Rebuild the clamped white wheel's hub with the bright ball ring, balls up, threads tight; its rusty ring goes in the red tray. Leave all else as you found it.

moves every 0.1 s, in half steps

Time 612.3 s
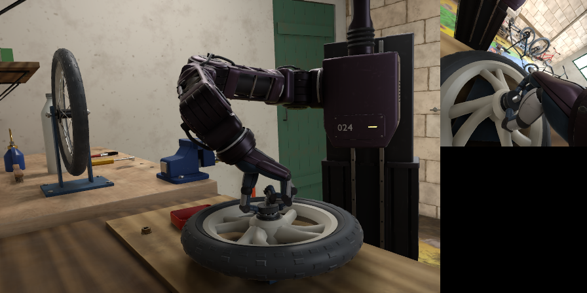C507 R515547392500600500598500522020t513516590i514560591m505537561r492534555l482533549e491487447

R502500502498510500500t501507498r500500497
R502498502500548500500t501508499i501492498m500500497l501500498
R500498502500588500500t501508498i501492498r500500498l500500498
R500498502500608500500t501509498m500500497r500500498l500500498
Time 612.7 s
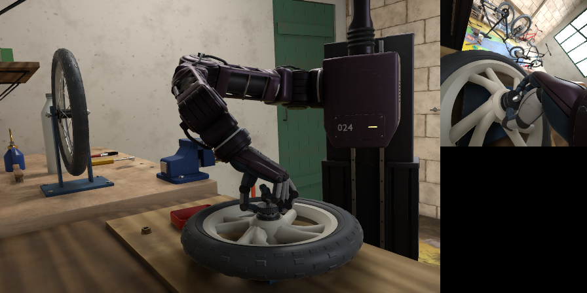C507 R515548391499600500598501478019t513517590i514559591m505538558r492534552l483533547e486486454

R500498502500612500500r500500498l500500498e463480576
R502498502498606498500i501491497r500500498
R504500501496600499500m500500498r500500498l500501498e505426530
R504500501498582498500
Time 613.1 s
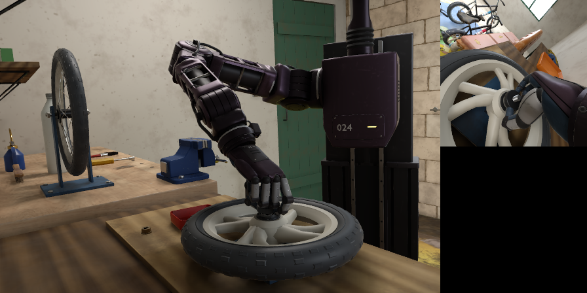C507 R515548391499600500557501418019t514517591i514559591m505538556r492534550l482533545e482476466

R504498501498556498500m500500498r500501498e540414485
R505498503500542500500e532444486
R505498503500538500500e517472493
R505500503500536500500m500500498r500501499l500501499e500496502
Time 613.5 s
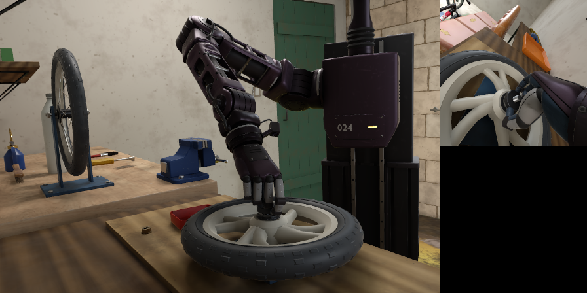C507 R515548392500600500528500404019t513517591i514559591m505538554r492534548l482534544e488464463

R504500501500536500500
R504502501500554502500e468556516
R502500502500584502500e467578506
R500498502498608502500r499501499
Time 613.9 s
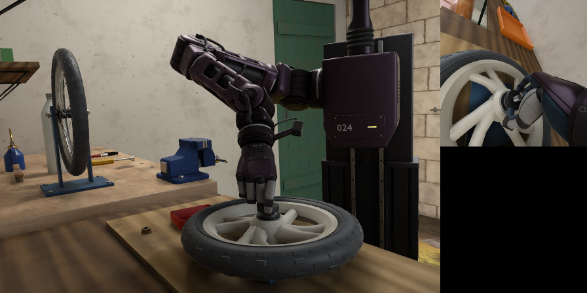C507 R515548392501600501480501402019t513518591i514560591m505538553r492535547l482535543e484473465

R502498502498614502500
R504500501498614502500e551486422
R504500501498612502500e581450410
R504500501500614502500e606432410
